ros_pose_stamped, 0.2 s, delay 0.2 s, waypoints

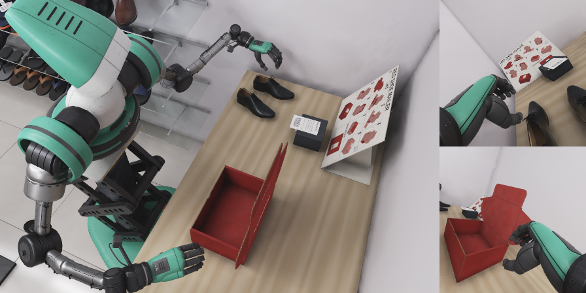R 467 -253 974, 26 58 -77, 68 46 57, 45, tips 14 17 125, 21 77 125, 4 77 126, -13 77 122, -27 79 109. L 411 671 924, 55 -5 -83, -83 5 -56, 45, tips 14 -17 124, 20 -77 126, 4 -77 125, -12 -77 121, -27 -80 109. Base. Camera 685 -552 1952, -24 56 -80, 92 40 1
right_pose: {position: {x: 0.4673, y: -0.2526, z: 0.9738}, orientation: {x: -0.395, y: -0.854, z: -0.337, w: 0.006}}
right_gripper: {position: 0.0453}
right_thumb: {thumb_x: 0.0145, thumb_y: 0.0166, thumb_z: 0.1248}
right_index: {index_x: 0.0212, index_y: 0.0768, index_z: 0.1254}
right_middle: {middle_x: 0.0040, middle_y: 0.0772, middle_z: 0.1257}
right_ring: {ring_x: -0.0126, ring_y: 0.0775, ring_z: 0.1218}
right_little: {little_x: -0.0272, little_y: 0.0792, little_z: 0.1091}
left_pose: {position: {x: 0.4114, y: 0.6709, z: 0.9244}, orientation: {x: -0.654, y: 0.699, z: -0.216, w: 0.195}}
left_gripper: {position: 0.0454}
left_thumb: {thumb_x: 0.0145, thumb_y: -0.0168, thumb_z: 0.1243}
left_index: {index_x: 0.0204, index_y: -0.0771, index_z: 0.1258}
left_middle: {middle_x: 0.0037, middle_y: -0.0773, middle_z: 0.1253}
left_ring: {ring_x: -0.0123, ring_y: -0.0773, ring_z: 0.1214}
left_little: {little_x: -0.0270, little_y: -0.0795, little_z: 0.1095}
base: {forward: 0.0000, left: 0.0000, turn_left: 0.000}

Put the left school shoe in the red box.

right_pose: {position: {x: 0.4681, y: -0.2531, z: 0.9727}, orientation: {x: -0.396, y: -0.854, z: -0.337, w: 0.007}}
right_thumb: {thumb_x: 0.0145, thumb_y: 0.0167, thumb_z: 0.1248}
right_index: {index_x: 0.0212, index_y: 0.0763, index_z: 0.1253}
right_ring: {ring_x: -0.0126, ring_y: 0.0776, ring_z: 0.1218}
right_little: {little_x: -0.0272, little_y: 0.0794, little_z: 0.1091}
left_pose: {position: {x: 0.4172, y: 0.6727, z: 0.9025}, orientation: {x: -0.653, y: 0.700, z: -0.214, w: 0.195}}
left_gripper: {position: 0.0462}
left_thumb: {thumb_x: 0.0146, thumb_y: -0.0169, thumb_z: 0.1243}
left_index: {index_x: 0.0204, index_y: -0.0771, index_z: 0.1259}
left_middle: {middle_x: 0.0037, middle_y: -0.0774, middle_z: 0.1253}
left_ring: {ring_x: -0.0123, ring_y: -0.0776, ring_z: 0.1221}
left_little: {little_x: -0.0270, little_y: -0.0797, little_z: 0.1095}
base: {forward: -0.0001, left: 0.0000, turn_left: 0.000}
